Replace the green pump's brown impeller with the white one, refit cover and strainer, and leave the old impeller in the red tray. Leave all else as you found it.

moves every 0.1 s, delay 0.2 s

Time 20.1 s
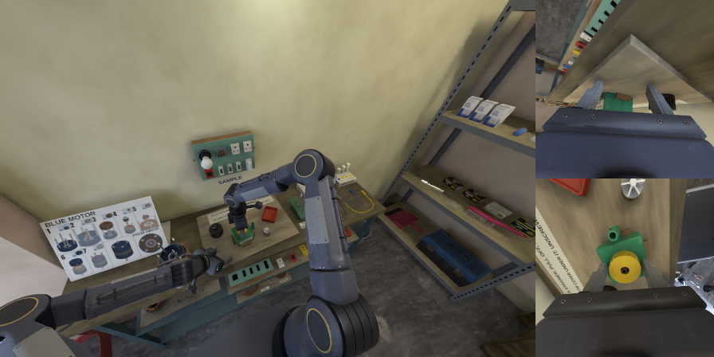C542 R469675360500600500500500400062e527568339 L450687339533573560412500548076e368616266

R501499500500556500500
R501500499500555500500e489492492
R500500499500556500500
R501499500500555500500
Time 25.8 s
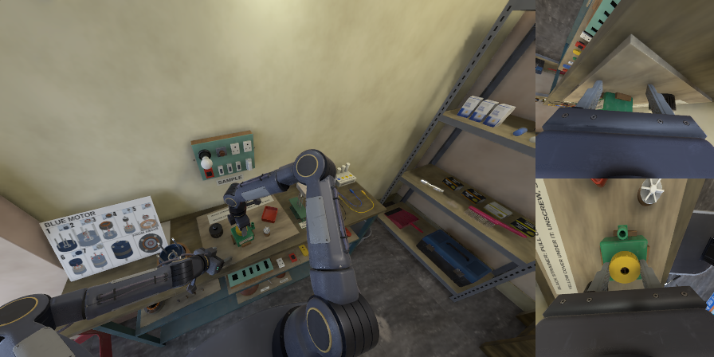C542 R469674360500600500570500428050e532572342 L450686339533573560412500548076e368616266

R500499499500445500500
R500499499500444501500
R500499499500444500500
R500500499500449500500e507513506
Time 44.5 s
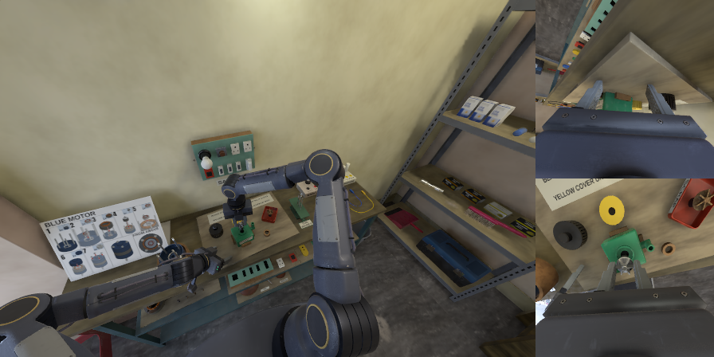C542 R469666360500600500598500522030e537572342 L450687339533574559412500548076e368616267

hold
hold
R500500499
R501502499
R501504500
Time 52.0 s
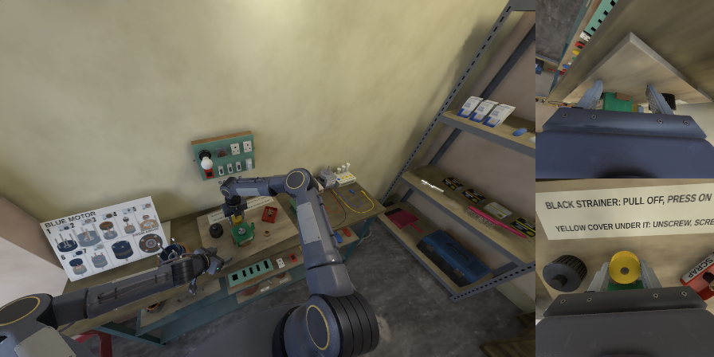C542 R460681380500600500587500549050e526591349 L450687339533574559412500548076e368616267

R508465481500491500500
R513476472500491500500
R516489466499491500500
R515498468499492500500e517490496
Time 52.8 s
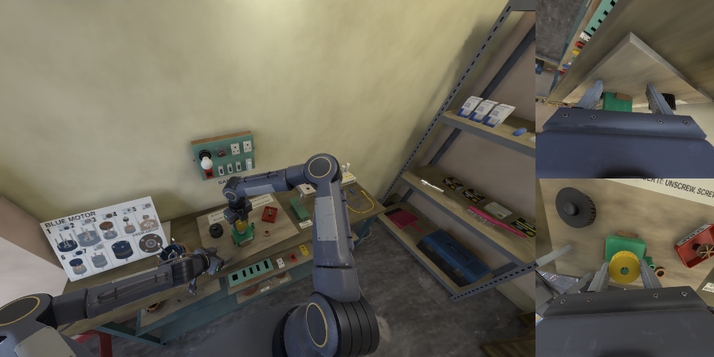C542 R469668361499600501574500567050e538576344 L450687339533574559412500548076e368616267

R500503500500499500500
hold
hold
R501504500
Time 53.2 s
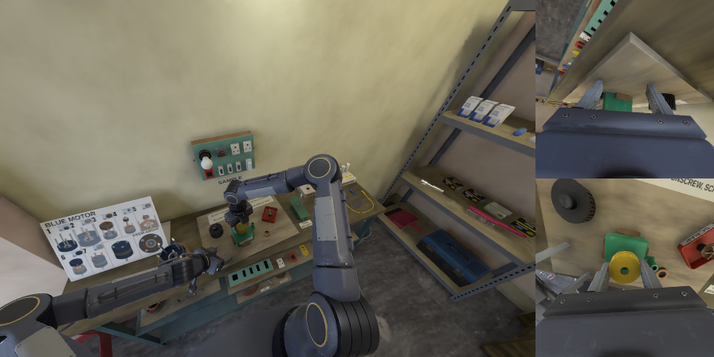C542 R469670360499600500573500568050e538577345 L450687339533574559412500548076e368616267

R501508499
R500508499
R500506499
R500505500
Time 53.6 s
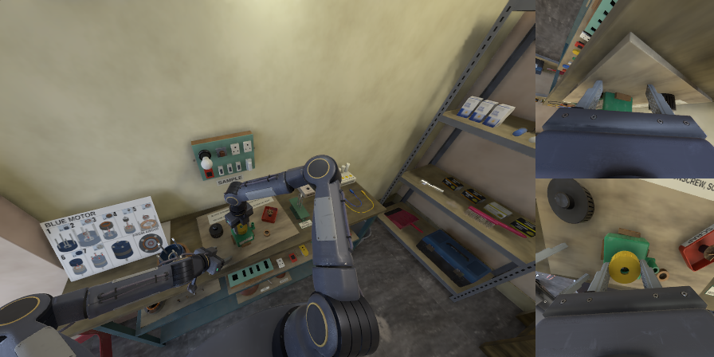C542 R469673360499600500573500568050e538579345 L450687339533574559412500548076e368616267

R501504500
R501502500
hold
hold
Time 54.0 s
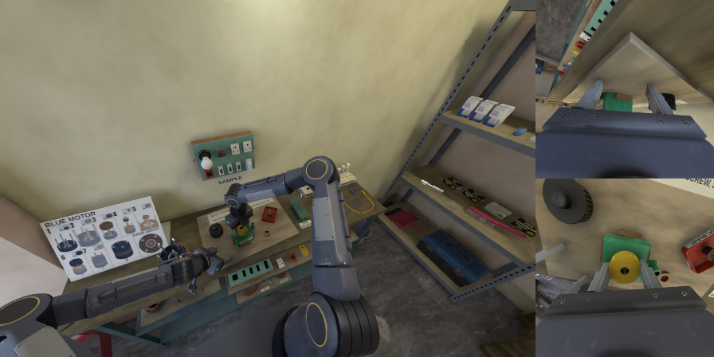C542 R469675360499600500573500568050e537580346 L450687339533574559412500548076e368616267

hold
hold
R500499500500514500500
R500499500500529500500
R500499500500540499500
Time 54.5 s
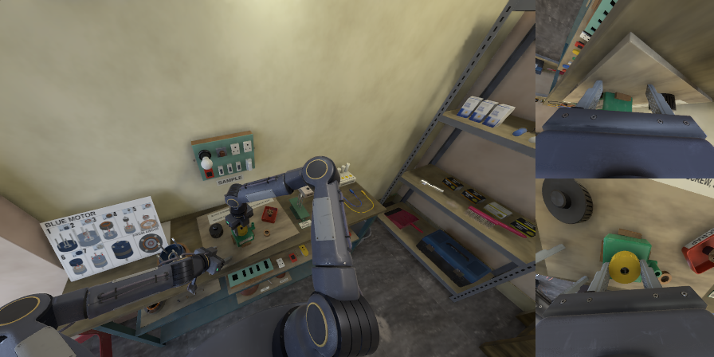C542 R469675360499600500575500566050e537579346 L450687339533574559412500548076e368616267

R501500500500548499500e493493496
R501500500500552500500
R501499500500553500500
R501499500500553499500
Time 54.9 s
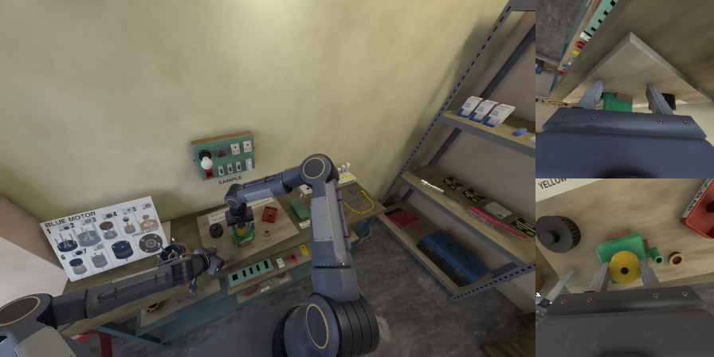C542 R469674360499600501600501509050e534575344 L450686339533574559412500548076e368616267

R501499500500553499500
R501500499500552500500e492492496
R501500499500552500500
R501500499499553500500
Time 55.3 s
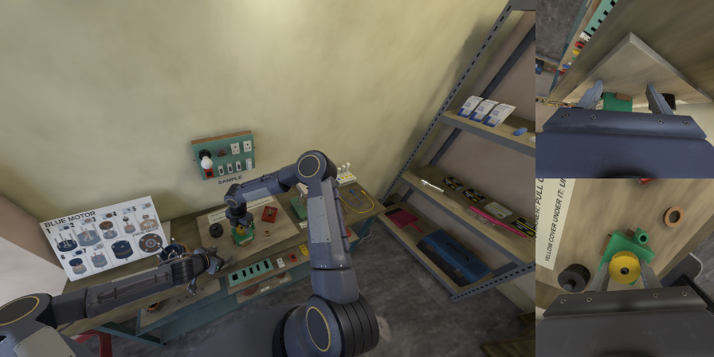C542 R469674360500600501577501436050e530571341 L450686339533574559412500548076e368616267

R501500499499553500500
R501500499499553500500
R501499499500552500500
R501500499500552500500
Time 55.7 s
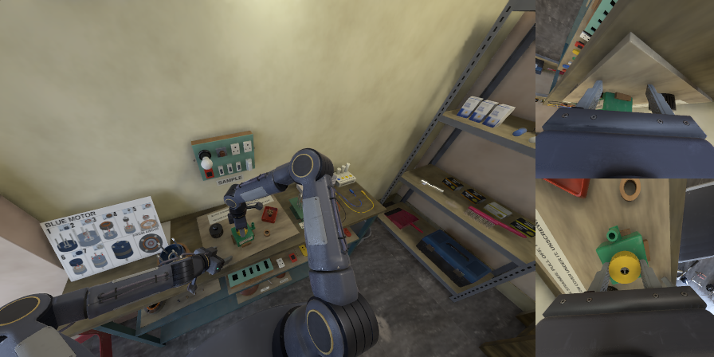C542 R469675361500600501509501400050e525567338 L450687339533574559412500548076e368616267

R501500499499553500500
R501500499499552500500e490495493
R501500499500552500500
R501500499500553500500
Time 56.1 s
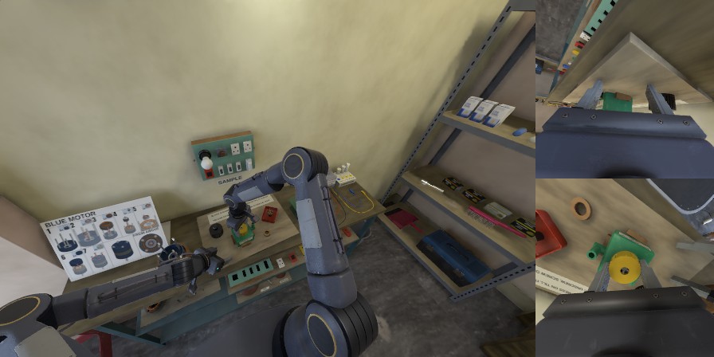C542 R469675361501600500436500423050e520563335 L450687339533574559412500548076e368616267

R501499499500552500500
R501499499500552500500
R501499499500552500500
R501499499500552500500e488495492
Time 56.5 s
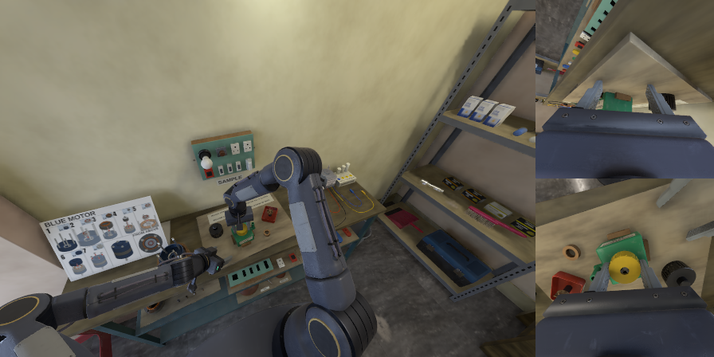C542 R469675360500600500400500492050e514559330 L450686339533574559412500548076e368616267

R501499499500552500500
R500499499500551500500
R500499499500552500500
R500499499501552500500
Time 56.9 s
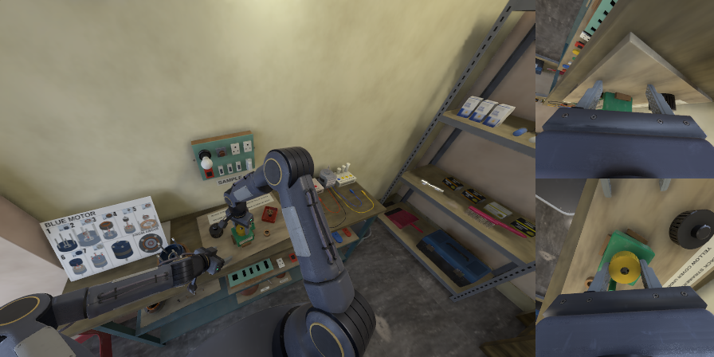C542 R469675360500600499423500564050e508558326 L450687339533574559412500548076e368616267

R500499500501553500500
R500499500500552500500
R501499501501551500500
R501499501501547500500e486500490
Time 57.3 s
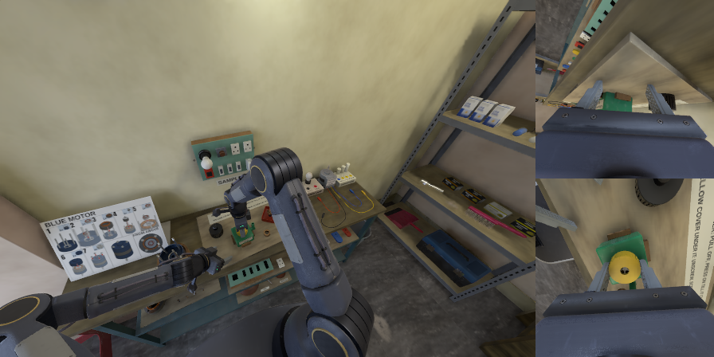C542 R469675360500600499492501600050e500557321 L450687339533574559412500548076e368616267

R501499500500541500512
R501499500500525500500
R501499500501508499500
hold
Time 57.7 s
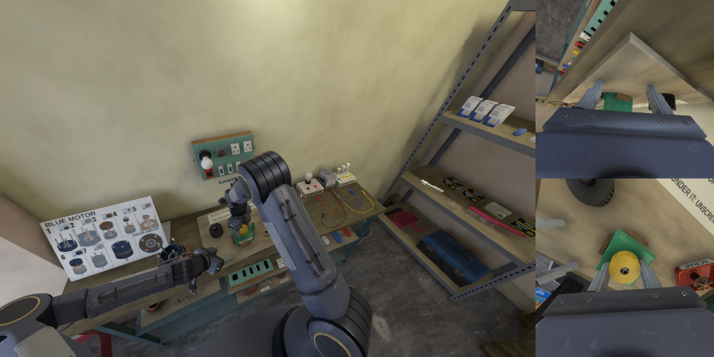C542 R469675360499600500554501584050e495557317 L450687339533574559412500548076e368616267

R501499500500500500500
hold
hold
hold
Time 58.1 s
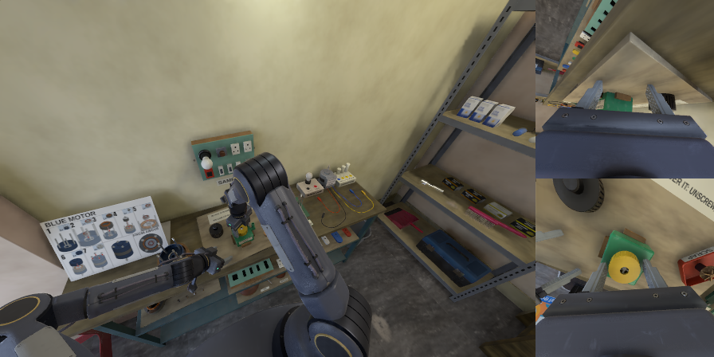C542 R469675360500600500556500583062e495557317 L450687339533574559412500548076e368616267

R501500499500482500500
R501500499500464500500
R501500500500454500500
R500500500500449500500
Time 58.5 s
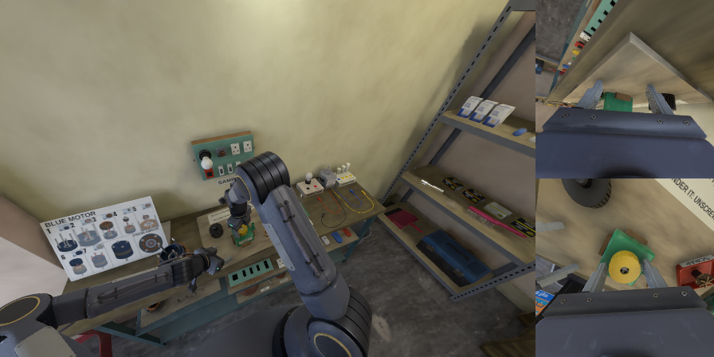C542 R469675360500600500524500597062e497556318 L450687339533574559412500548076e368616267

R500499500500448500500
R501499499500448500500e520503514
R501499499500447500500
R501500500500447500500
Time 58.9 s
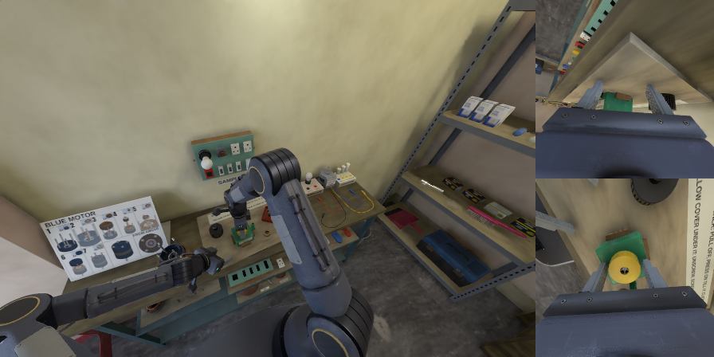C542 R469675360500600500458500591062e505557324 L450687339533574559412500548076e368616267

R500500500499448500500
R500500499499447500500
R501499499500448501500
R501499499500447500500
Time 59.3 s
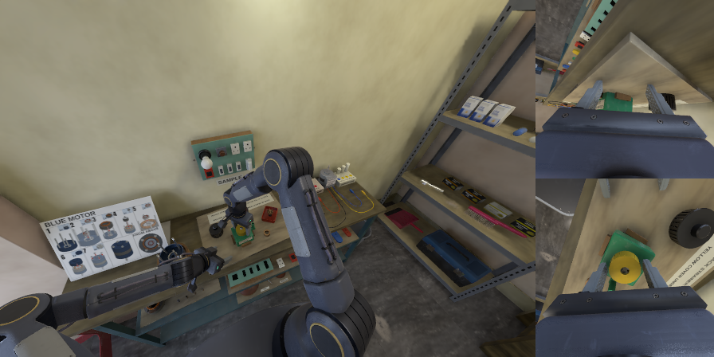C542 R469675360500600500403500524062e511559329 L450686339533574559412500548076e368616267

R501500500500447500500
R500500500500449500500
R501500499500451500500
R500500499500459500500e512508510
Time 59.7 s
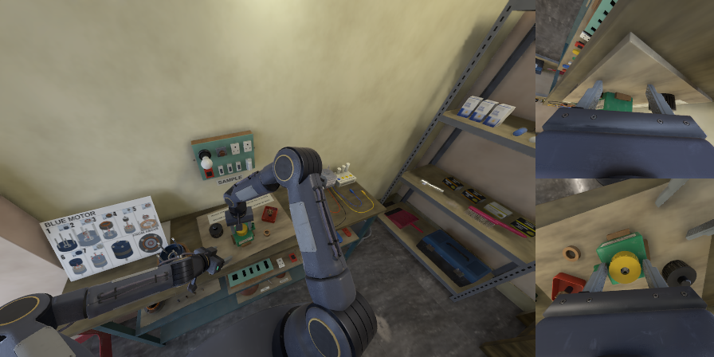C542 R469675360500600500415500448062e518561333 L450686339533574559412500548076e368616267

R501499499500475500500
R501499500
R500500500500499500500
R500500500500500500460
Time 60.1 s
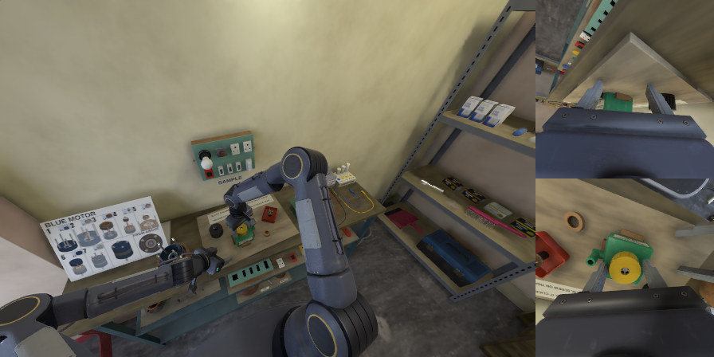C542 R469675360500600500434500424062e521564335 L450687339533574559412500548076e368616267

R500499499500500500460
R501499499500501500460
R501500500500501500460
R501500500500500500490
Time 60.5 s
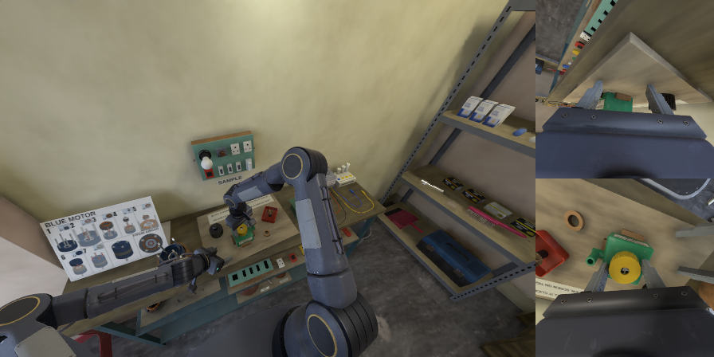C542 R469675360501600500434500425050e521564335 L450687339533574559412500548076e368616267

R501500500500500500490
R501500500500500500490
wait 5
R501500500500510500500
R501500500500521500500
R501500500500526500500
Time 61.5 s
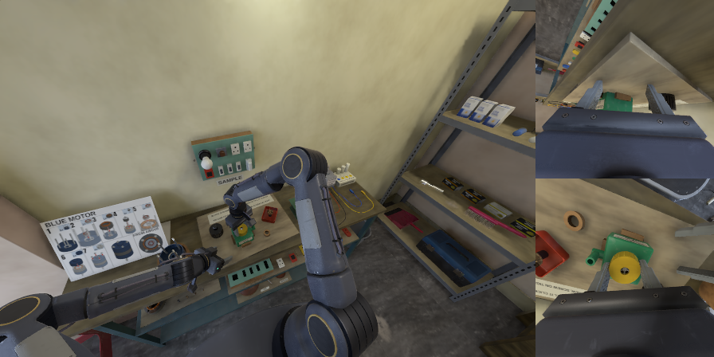C542 R469675360500600500427500431050e521563335 L450687339533574559412500548076e368616267

R501500500500528500500
R501500500500527500500
R501500500500526500500
R501500500500524500500
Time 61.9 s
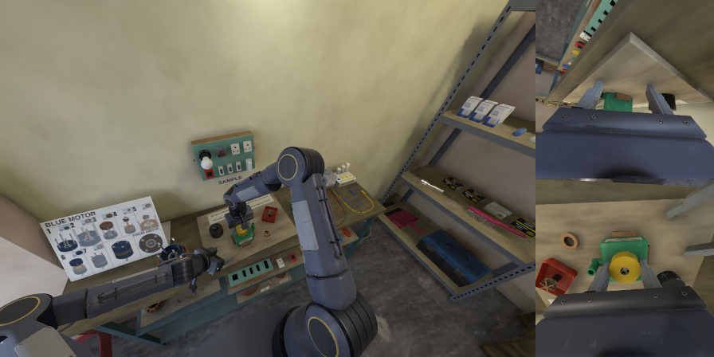C542 R469675360500600500406500465050e517562333 L450687339533574559412500548076e368616267

R501500500500524500500
R501500500500524500500
R501500500500524500500
R501500500500524500500
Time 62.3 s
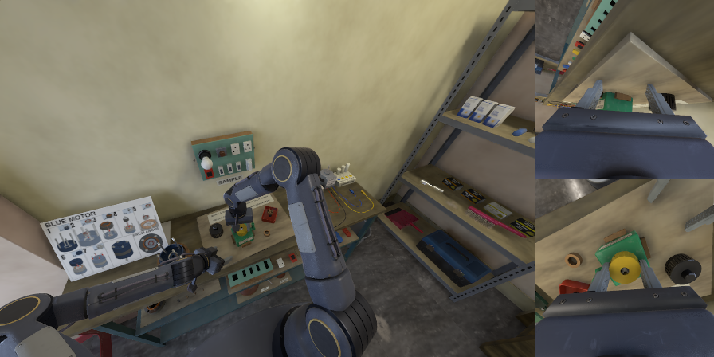C542 R469675360500600499400500496050e515560331 L450687339533574559412500548076e368616267

R501500500500524500500
R501500500500523500500
R501500500500524500500
R501500500500524500500
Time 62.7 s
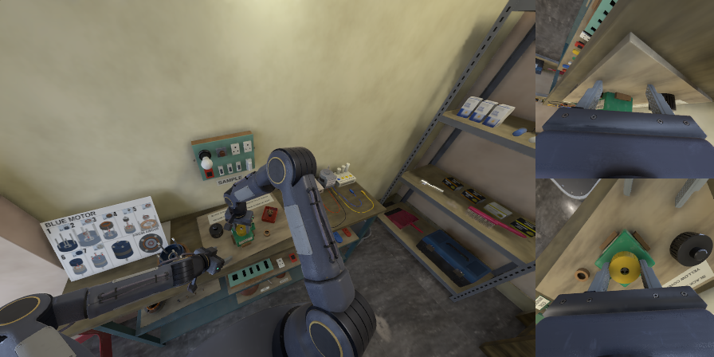C542 R469675360500600499405500532050e511559329 L450687339533574559412500548076e368616267

R501500500500524500500e496499497
R501500500500524500500
R501500500500523500500
R501500499500524500500
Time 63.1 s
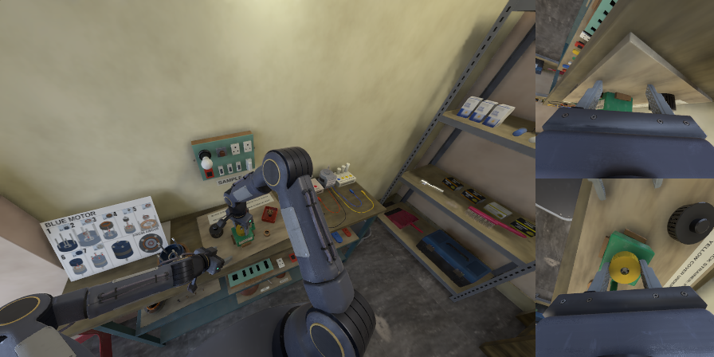C542 R469675360500600499425500566050e509558327 L450687339533574559412500548076e368616267

R501500499500524500500
R501500499500524500500
R501500499500522500500
R501499500500497500500 L501499500500500500500
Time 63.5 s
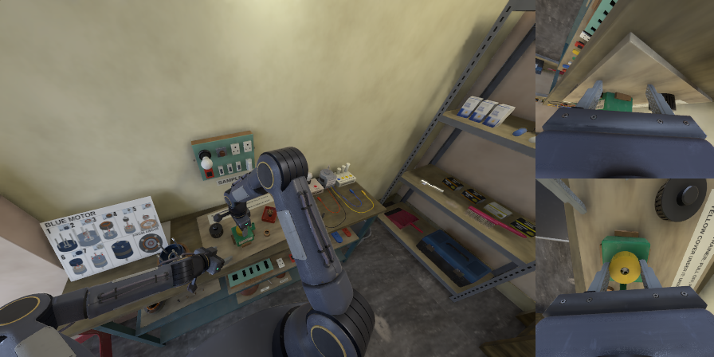C542 R469675360500600499453500588050e506557325 L450687339533574559412500548076e368616267

R500499500
L501500500
hold
hold
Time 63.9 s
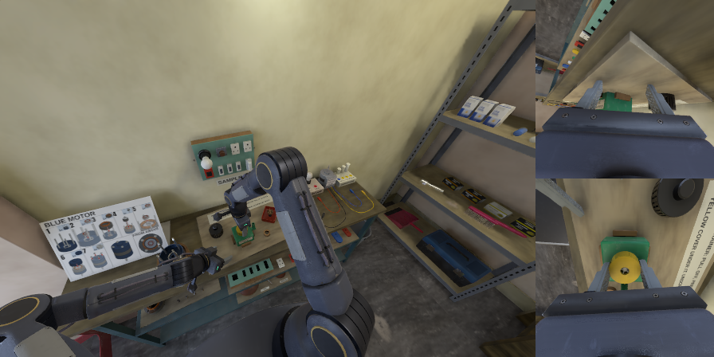C542 R469675360500600499447500585050e506557324 L450687339533573560412500548076e368616266

R500500499500503500500 L501501499
R500500499500507500500 L501503499
R500500499500510500500 L501504499
R501500499500510500500 L500505499
R501500500500509500500
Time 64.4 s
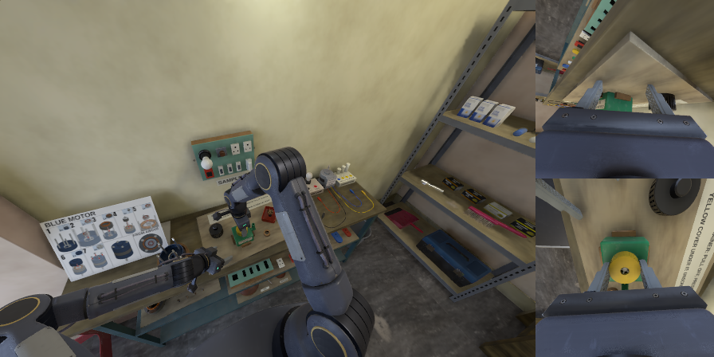C542 R469675360500600500455500589050e505557324 L450687339533573560412500548076e368617266

R501500500500509500500
R501500500500510500500
R501500500500510500500
R501500500500510500500
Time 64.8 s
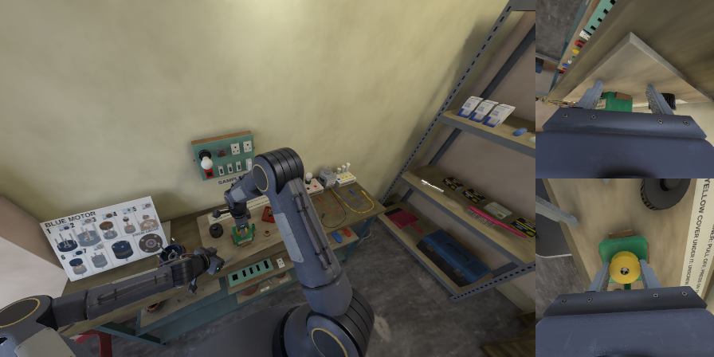C542 R469675360499600500467500594050e504557323 L450687339533573560412500548076e368617266

R501500500500510500500
R501500500500511500500
R501500500500499500500 L501500500500500500500
hold
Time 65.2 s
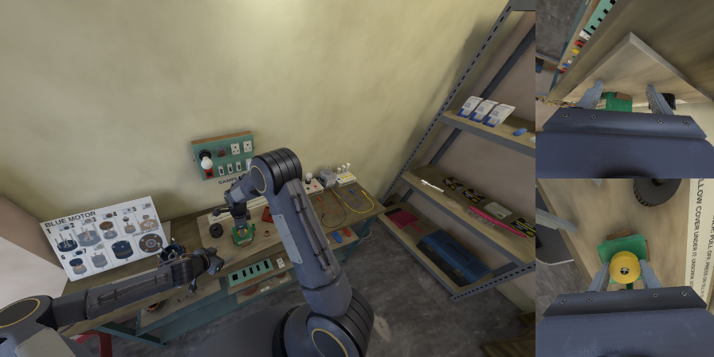C542 R469675360500600500476500597050e503557322 L450687339533573560412500548076e368617266

hold
hold
hold
R501500500500500500513
hold
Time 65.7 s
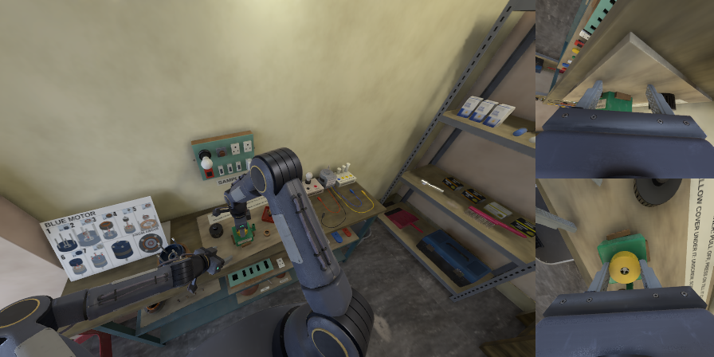C542 R469675360500600499473500596050e503557322 L450687339533573560412500548076e368617266

hold
hold
hold
R500499499
R500496499500499500500
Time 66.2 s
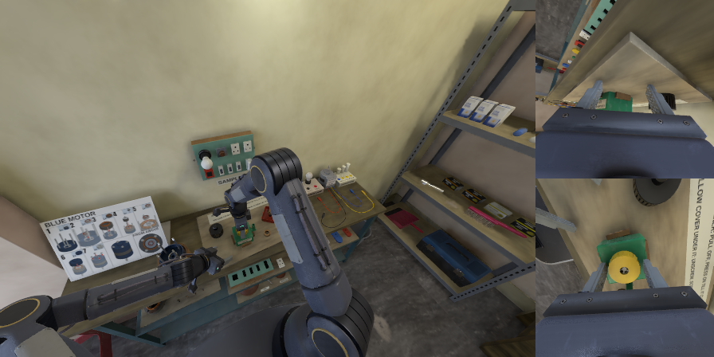C542 R469675360500600499473500596063e503557322 L450687339533573560412500548076e368617266

R500489499500498500500
R499482499500497500500
R495478500500495500500
R486480502500494500500
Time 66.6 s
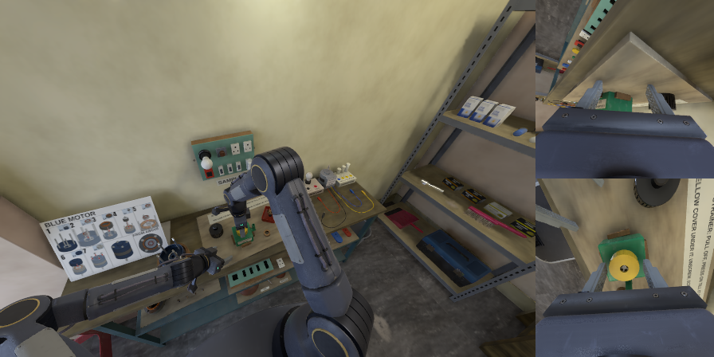C542 R469671360500600499471501596063e504555321 L450687339533573560412500548076e368617266

R473488504500493500500
R461496506501492500479
R457504507501492500500
R456509507500492500500
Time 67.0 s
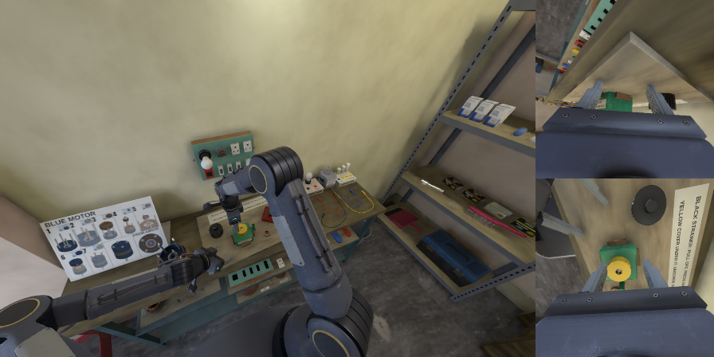C542 R458666362500600500461500592063e500556320 L450687339533573560412500548076e368617266

R461513506500493500500
R469514504500494501500
R478511503501495501500
R487507502
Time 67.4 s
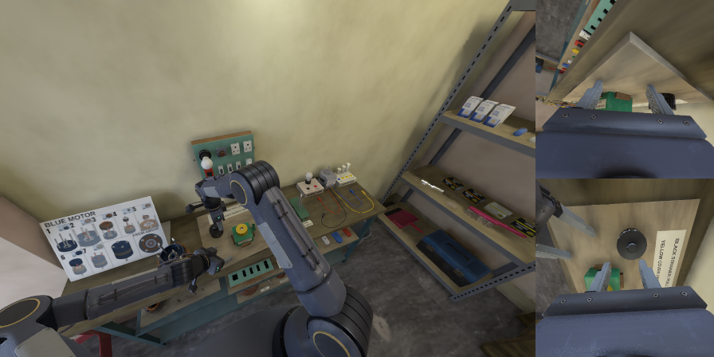C542 R441671365500600499451501587042e490568322 L450687339533573560412500548076e368617266

hold
R500500500500500501500
hold
hold
